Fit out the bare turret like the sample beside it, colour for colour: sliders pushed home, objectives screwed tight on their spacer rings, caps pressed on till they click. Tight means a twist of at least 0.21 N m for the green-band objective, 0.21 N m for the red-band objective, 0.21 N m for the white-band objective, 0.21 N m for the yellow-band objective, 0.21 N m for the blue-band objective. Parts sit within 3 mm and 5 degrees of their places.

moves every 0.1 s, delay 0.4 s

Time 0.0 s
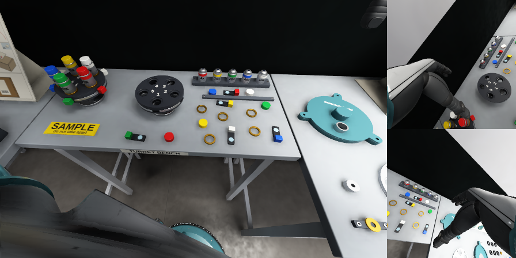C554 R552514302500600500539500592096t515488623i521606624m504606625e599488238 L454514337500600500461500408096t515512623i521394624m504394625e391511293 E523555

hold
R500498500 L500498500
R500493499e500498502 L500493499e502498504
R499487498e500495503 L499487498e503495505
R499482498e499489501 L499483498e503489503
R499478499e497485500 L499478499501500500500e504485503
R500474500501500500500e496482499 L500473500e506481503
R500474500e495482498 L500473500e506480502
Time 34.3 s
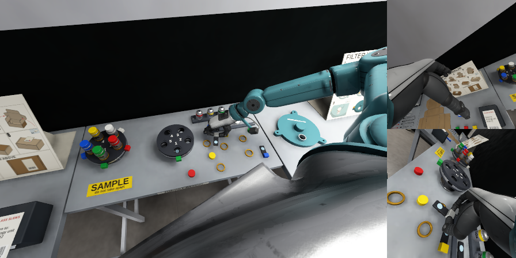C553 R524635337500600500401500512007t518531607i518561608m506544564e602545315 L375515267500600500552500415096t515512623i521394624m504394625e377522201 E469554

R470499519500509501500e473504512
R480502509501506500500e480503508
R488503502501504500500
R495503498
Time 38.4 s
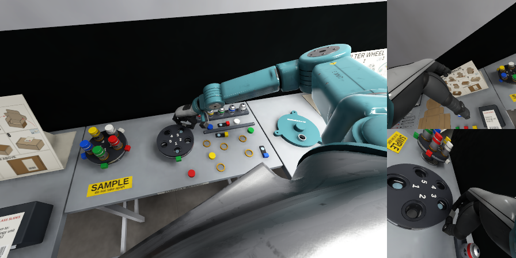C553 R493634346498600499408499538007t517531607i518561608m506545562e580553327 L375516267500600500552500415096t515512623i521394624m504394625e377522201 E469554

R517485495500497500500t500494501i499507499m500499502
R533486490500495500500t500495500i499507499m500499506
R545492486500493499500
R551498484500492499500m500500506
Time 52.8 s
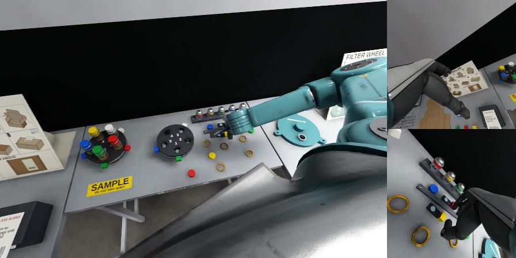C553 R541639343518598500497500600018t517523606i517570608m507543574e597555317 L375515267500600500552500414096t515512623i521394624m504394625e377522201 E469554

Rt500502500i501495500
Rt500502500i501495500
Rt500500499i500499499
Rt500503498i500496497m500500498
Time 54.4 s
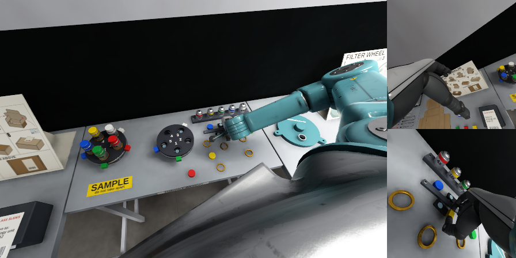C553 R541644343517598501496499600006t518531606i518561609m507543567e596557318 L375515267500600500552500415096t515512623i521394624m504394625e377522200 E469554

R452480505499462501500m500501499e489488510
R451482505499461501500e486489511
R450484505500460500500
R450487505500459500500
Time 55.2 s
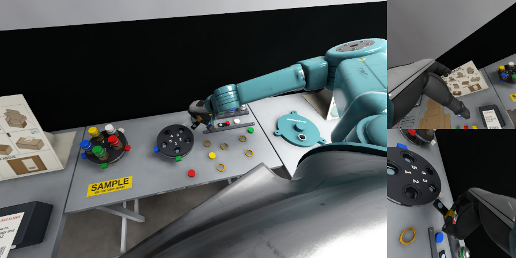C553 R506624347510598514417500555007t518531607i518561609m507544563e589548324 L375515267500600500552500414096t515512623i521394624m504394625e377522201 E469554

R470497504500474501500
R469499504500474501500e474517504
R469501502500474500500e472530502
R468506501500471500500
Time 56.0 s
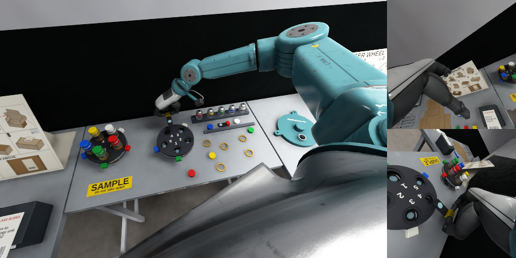C553 R475620350495599516404500473007t518531607i518561609m507544563e562546333 L375515267500600500552500415096t515512623i521394624m504394625e377522201 E469554

R496518498501493500500
R500511499501498500500
R501506500
hold
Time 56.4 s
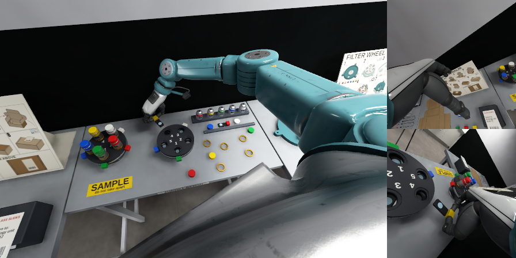C553 R460627349487599511428499430007t518531607i518561609m507544563e540558330 L375515267500600500552500415096t515512623i521394624m504394625e377522201 E469554

R501501500
hold
hold
hold
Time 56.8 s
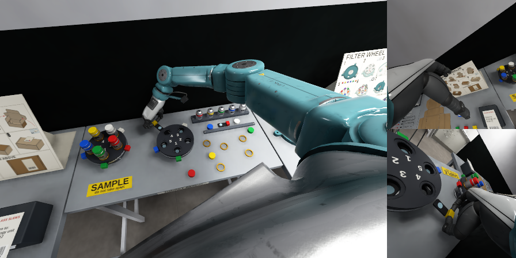C553 R459632348487598511433499426007t518531607i518561609m507544563e535562328 L375515267500600500552500414096t515512623i521394624m504394625e377522201 E469554

hold
R500500501499500500500i501489494m500501500
R500500501497500500500
R501500500497500500500
R503501498
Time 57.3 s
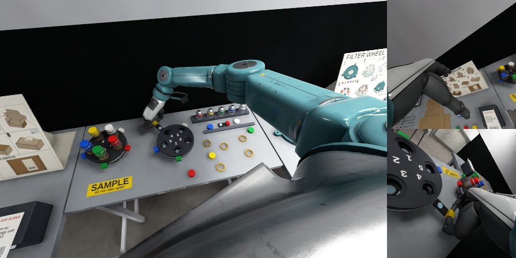C553 R459633348487598512433500426007t518531607i518561609m507544563e535562328 L375515267500600500552500415096t515512623i521394624m504394625e377522201 E469554

R504501497
R505500496
R505500496
R504500496
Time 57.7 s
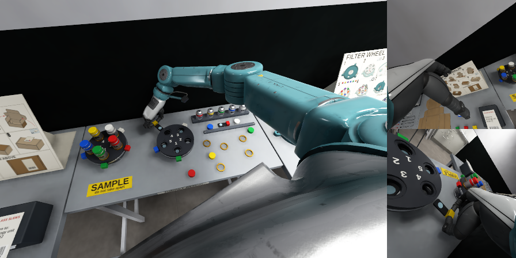C553 R459633348487599509433497426007t518531607i518561608m507545563e534562327 L375515267500600500552500415096t515512623i521394624m504394625e377522201 E469554

R504500496
R504500496e506496502
R505500496
R504499496
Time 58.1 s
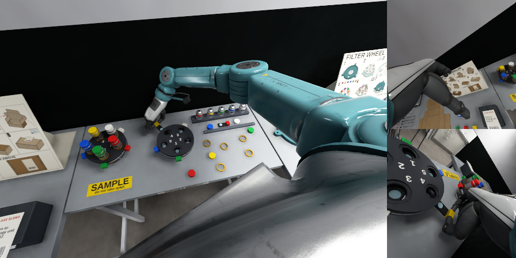C553 R461633347487599509433497426007t518531607i518561608m507545563e538562328 L375515267500600500552500414096t515512623i521394624m504394625e377522201 E469554

R504500496
R504500496
R504500496
R504500496
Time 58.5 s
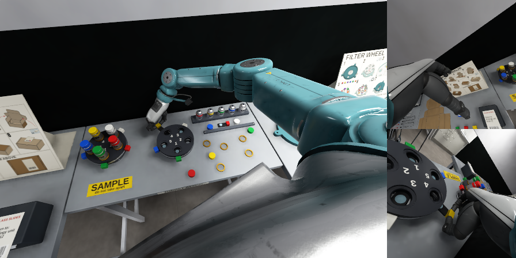C553 R463633345487599509433497426007t518531607i518561608m507545563e541561329 L375516267500600500552500414096t515512623i521394624m504394625e377522200 E469554

R505500496
R505500497
R504500496
R504500496
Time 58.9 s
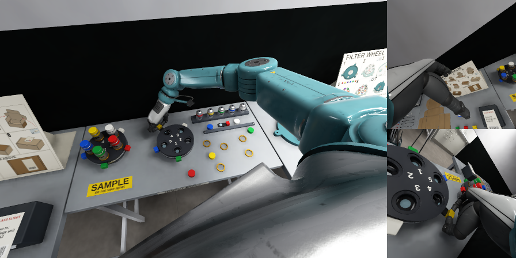C553 R465633343487599509433497426007t518531607i518561608m507545563e543561330 L375516267500600500552500415096t515512623i521394624m504394625e377522200 E469554

R504500496
R504500496
hold
hold
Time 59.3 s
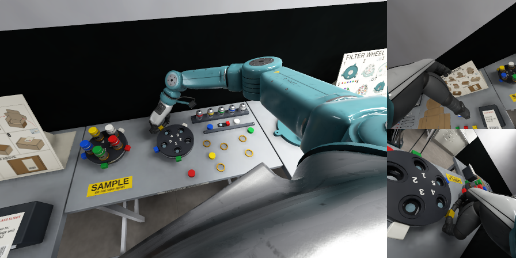C553 R467633342487599509433497426007t518531607i518561608m507545563e546561330 L375516267500600500552500415096t515512623i521394624m504394625e377522200 E469554

R501499499t500506497i502491495
R501498500t500502499i501497499
R501498500t500499500i500501500
R501497500
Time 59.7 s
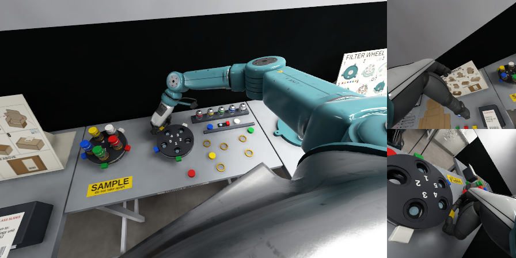C553 R468633341487599509433497426007t518531607i518561609m507545563e549561330 L375516267500600500552500414096t515512623i521394624m504394625e377522200 E469554

R501491500t500499500
R502486501500502500500t500498500i500501500
R514483504499512499500t500495500i499506500m500500501
R528483507497524498500t500497499i499505499m500499505e540479505
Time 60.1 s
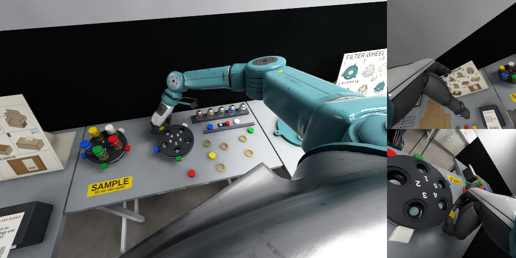C553 R468633341487599508433497426009t517530607i518563609m507545563e549561330 L375516267500600500552500415096t515512623i521394624m504394625e377522200 E469554

R540487510496534497500t500498500m500500506
R545493512495539497500m500500506
R547497512494540498500m500500506
R547499513493541499500
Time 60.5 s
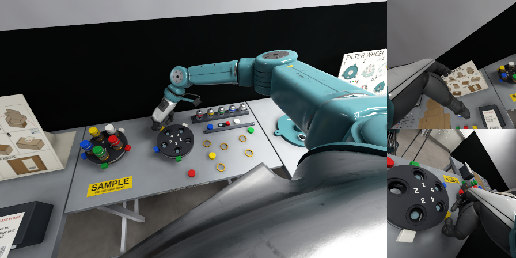C553 R471628341488599509428498431012t517528607i518564609m507545563e554558331 L375516267500600500552500414096t515512623i521394624m504394625e377522200 E469554

R547501513493541499500m500499504
R548503512493541500500
R548505512493541501500
R548506513494542502500
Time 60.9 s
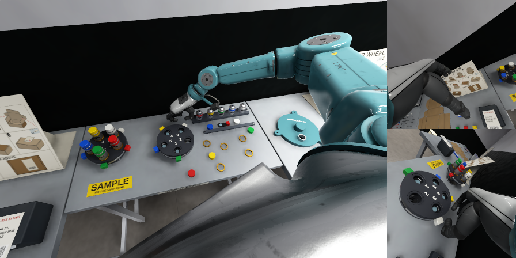C553 R489624346497600507402498479015t517526607i517568608m507545570e576548330 L375515267500600500552500414096t515512623i521394624m504394625e377522200 E469554

R549508513494542503500
R549510513495541504500
R549513513496541504500
R547515512497540504500
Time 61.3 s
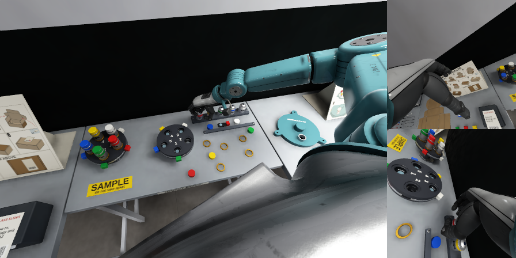C553 R513625352497600497411499546015t517526607i517568608m507544574e594545322 L375515267500600500552500414096t515512623i521394624m504394625e377522200 E469554

R538517510498533504500
R527518507499524504500
R516516504499514502500
R508512502500506500500
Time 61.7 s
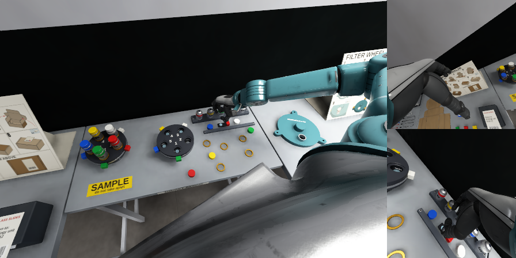C553 R534630357489599494454500589015t517526607i517568608m507544574e606546312 L375515267500600500552500414096t515512623i521394624m504394625e377522201 E469554

R502507501500502500500
R500504500
hold
hold
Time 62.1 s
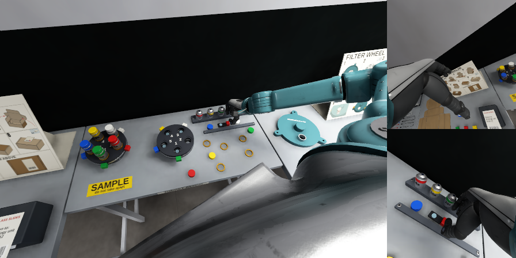C553 R544636360483598497482500598015t517526607i517568608m507544574e609547309 L375515267500600500552500415096t515512623i521394624m504394625e377522200 E469554

R500500500
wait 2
R501508499500501500500
R501516499t500503500i500497500e493505506
R500520499t500505500i501495500
R500518500i501495500
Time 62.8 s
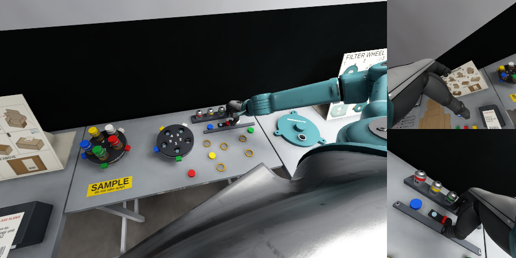C553 R544638360483598497484500599015t517526607i517568608m507544574e608548309 L375515267500600500552500414096t515512623i521394624m504394625e377522201 E469554

R500512499i501495500
R500504500i500495500
Rt500499499i500498499
Rt500503497i500496497m500500497
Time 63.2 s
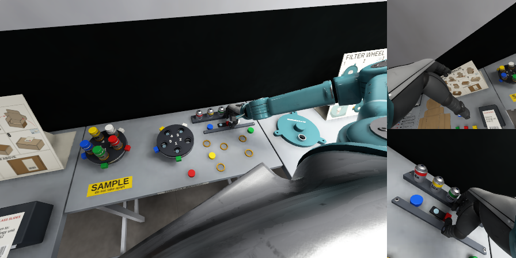C553 R544643360483598497485500599013t517527607i517567608m507544574e606550311 L375516267500600500552500414096t515512623i521394624m504394625e377522200 E469554

Rt501507496i502493496
Rt501508496m500500497
Rt501509497i502490496m500500497
Rm500500497
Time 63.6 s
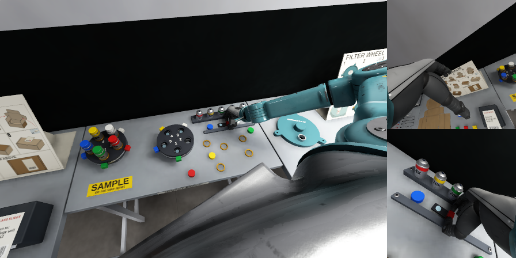C553 R544647360483598497485500599008t517529607i518562608m507544574e605551312 L375516267500600500552500415096t515512623i521394624m504394625e377522200 E469554

Rm500500497
Rm500500497
R500499500
R500494500m500500497
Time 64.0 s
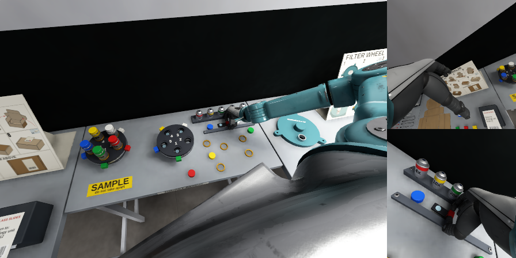C553 R544647360483598497485500599007t518531606i519562608m507544570e605552312 L375516267500600500552500415096t515512623i521394624m504394625e377522200 E469554

R499487498
R494481487500503500500m500500497
R487479475500505500500
R481481466500507500500
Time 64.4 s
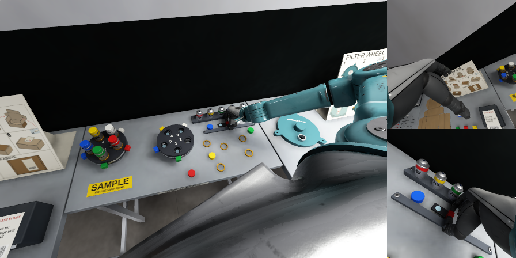C553 R544647359483598497485500599007t518531607i519561608m507544567e605551312 L375516267500600500552500415096t515512623i521394624m504394625e377522200 E469554

R478484461500508500500m500501499
R475487459500508500500
R473489459500508500500e485512513
R472491460500508500500e476516518
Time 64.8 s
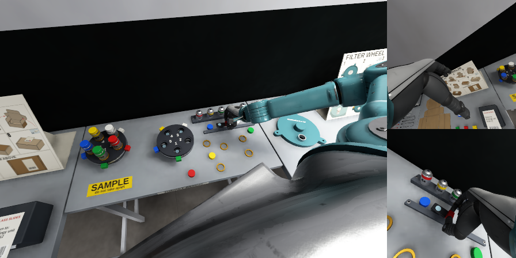C553 R540639352483598498490500599007t518531607i519561608m507544564e608549310 L375516267500600500552500415096t515512623i521394624m504394625e377522200 E469554

R471494463500507500500
R474498471500506500500
R478501481500504499500
R485502490499502499500
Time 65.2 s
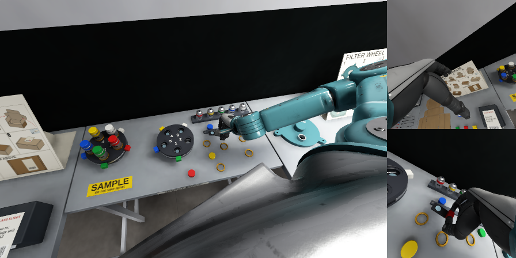C553 R530633335482598501502500600007t518531607i519561608m507545563e604552313 L375516267500600500552500415096t515512623i521394624m504394625e377522201 E469554

R490503496499501500500
R495503499
R497502500
hold
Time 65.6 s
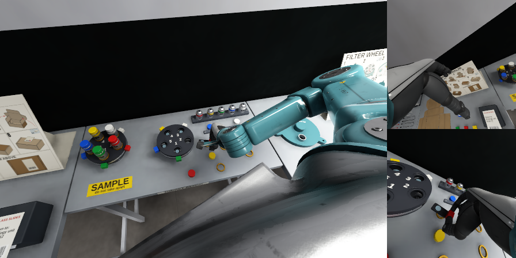C553 R519632324483598502510499600007t518531607i519561608m507545563e592561319 L375516267500600500552500415096t515512623i521394624m504394625e377522201 E469554

hold
hold
hold
hold
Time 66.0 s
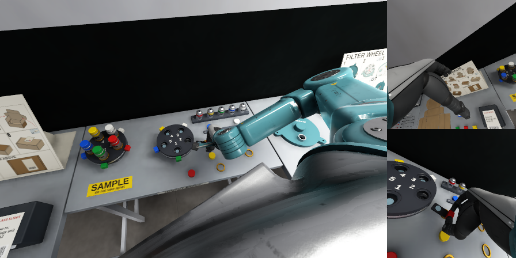C553 R517633323483598502511500599007t518531607i519561608m507545563e588564320 L375516267500600500552500414096t515512623i521394624m504394625e377522200 E469554

R499499500501500500500
R498499499502500501500
R497499499502499501500
R496499500
R494500501
R494500501
R494500501
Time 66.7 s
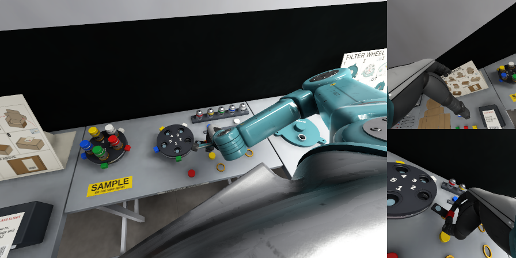C553 R516633323482598503510498599007t518531607i519561608m507545563e588564320 L375516267500600500552500415096t515512623i521394624m504394625e377522200 E469554

R495500501
R494500500
R494500500
R494500501
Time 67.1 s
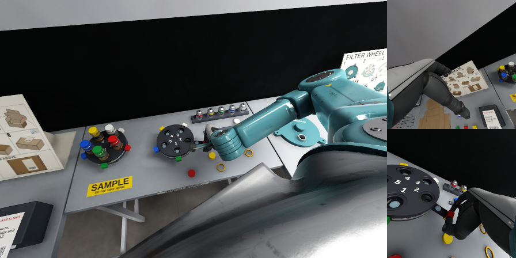C553 R514633323482598504510498600007t518531607i519561608m507545563e586565321 L375516267500600500552500415096t515512623i521394624m504394625e377522200 E469554

R494499501
R494499500
R494500500
R495500501
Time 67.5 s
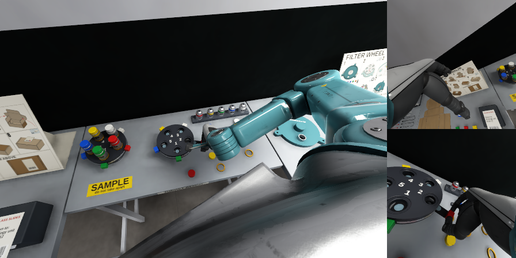C553 R512633324482598504510498600007t518531607i519561608m507545563e583566322 L375516267500600500552500415096t515512623i521394624m504394625e377522200 E469554

R495500500e493499503
R494500500
R494500501
R494500501
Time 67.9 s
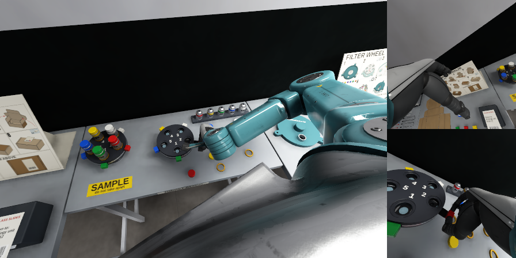C553 R509633324482598504510498600007t518531607i519561608m507545563e581567322 L375516267500600500552500415096t515512623i521394624m504394625e377522200 E469554

R494500500
R494500500
R495500500
R497500500
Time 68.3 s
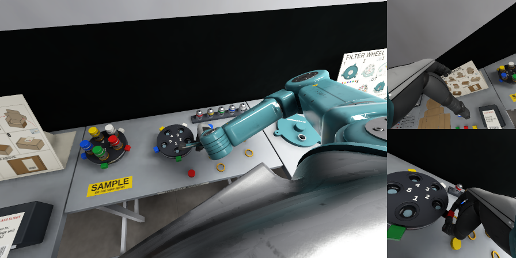C553 R507633324482598504510498600007t518531607i519561608m507545563e578567324 L375516267500600500552500414096t515512623i521394624m504394625e377522200 E469554

R498499500
hold
hold
Rt501506497i501493496
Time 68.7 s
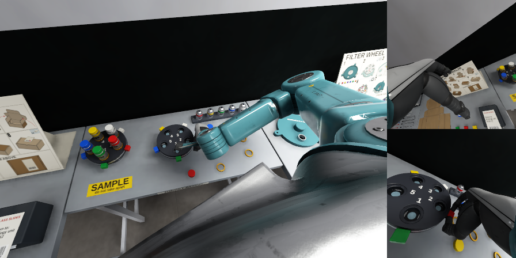C553 R505633324482598504510498599007t518531607i518561608m507545563e576568324 L375516267500600500552500415096t515512623i521394624m504394625e377522200 E469554

R499499500t500502499i500498499
R499498500t500499500i500501500
R499497500
R499492500t500498500i500501500
R501488501500498500500t500498500i500501500
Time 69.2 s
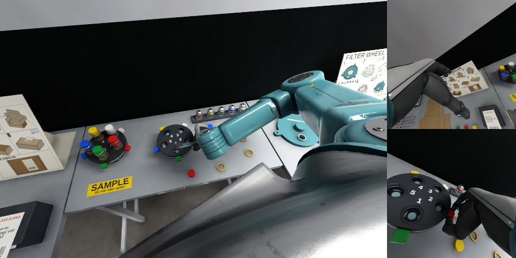C553 R505633324482598504510498599007t518531607i518561608m507545563e576568324 L375516267500600500552500415096t515512623i521394624m504394625e376522200 E469554

R506490504500487498500t499494501i499506500m500499504
R511496506500475495500t499490500i499511499m500499506
R514506508500468493500t498489501i498514499m500500506
R515513509501465493500t498492500m500500506e532477491
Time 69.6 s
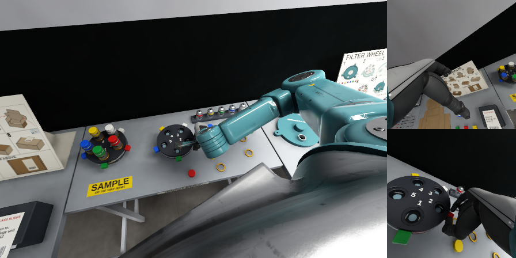C553 R504631324482598504510498600009t517530607i518563608m507545563e576567324 L375516267500600500552500415096t515512623i521394624m504394625e377522200 E469554

R515518509502464494500t499496500i499505500m499500505e528480490
R515519508502464494500m499500504
R513519507502469495500
R511516506502476497500
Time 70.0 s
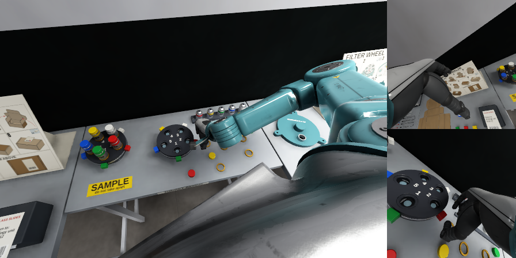C553 R509630327489599498472498596026t516519608i517575608m507544569e587560323 L375516267500600500552500414096t515512623i521394624m504394625e377522200 E469554

R507512504502484498500m500500501
R504507502501491499500
R502504500500496499500
R501503500500498499500
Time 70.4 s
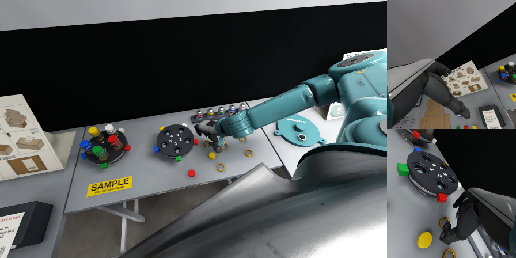C553 R515638330498600499430500571030t515516607i516578608m506544573e596553319 L375515267500600500552500414096t515512623i521394624m504394625e377522200 E469554

hold
hold
hold
hold
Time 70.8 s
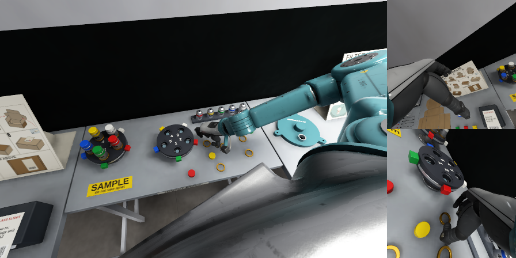C553 R517641331500600500421500562030t515516607i516578608m506544574e597552318 L375516267500600500552500415096t515512623i521394624m504394625e377522200 E469554

hold
R500507501500500501500
R500515501t501504499i500497500
R500518501t501506499i500495500
R500516500
R499510500i501495500
R500504500i501495500
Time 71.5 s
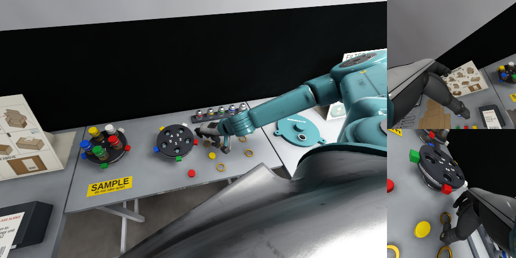C553 R517642331500600500421500561030t515516607i516578608m506544574e597553318 L375516267500600500552500414096t515512623i521394624m504394625e377522201 E469554

Rt500501500i500495500
Rt500496500i501495500
Rt500498500i499500500
Rt500503499i500498499m500500499
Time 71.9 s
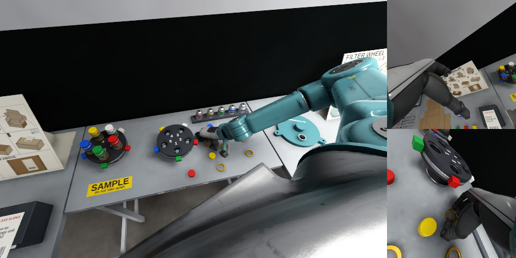C553 R517649331500600500421500561022t516522606i516573608m506544574e595557319 L375516267500600500552500415096t515512623i521394624m504394625e377522200 E469554

Rt501508498i501495498m500500497
Rt501510498i501492497
Rm500500497
Ri501491497m501500497
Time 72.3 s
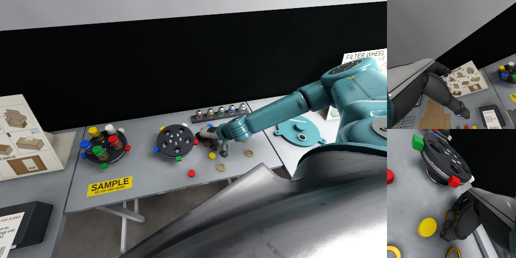C553 R517649331500600500421500561021t516520606i517568607m506544574e595557319 L375516267500600500552500414096t515512623i521394624m504394625e377522200 E469554

Rm501500497
Rm500500497
R500500500
R500495500t500508497m500500497
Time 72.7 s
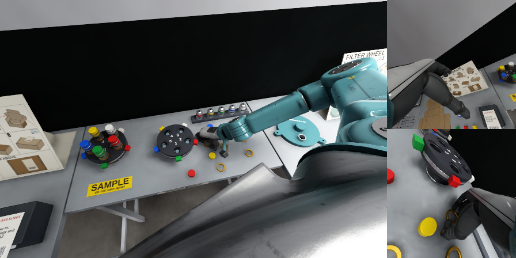C553 R517649331500600500421500561018t517523606i517568607m506544571e595557319 L375516267500600500552500415096t515512623i521394624m504394625e377522201 E469554

R499487500
R498473500e506484500
R497461499m500500497
R492455497
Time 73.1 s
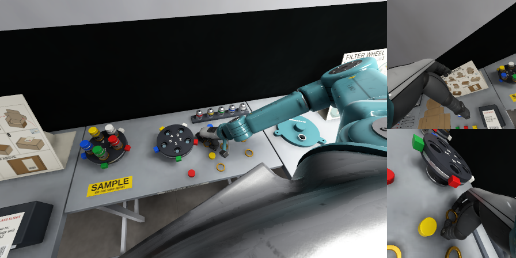C553 R517649331500600500421500561018t517523607i517568608m506544568e595557319 L375516267500600500552500415096t515512623i521394624m504394625e377522201 E469554

R484455495
R471465492
R462479488e468500521
R463495489e463505521
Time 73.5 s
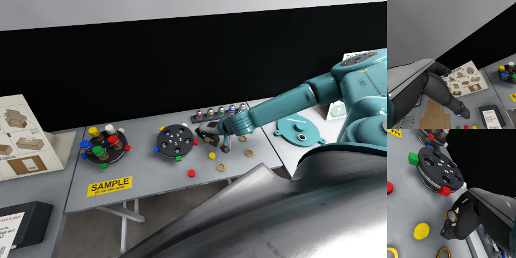C553 R516638331500600500421499561017t517524607i517568608m507544565e598551318 L375516267500600500552500414096t515512623i521394624m504394625e377522200 E469554

R471507491
R481511494
R490509497
R496505499
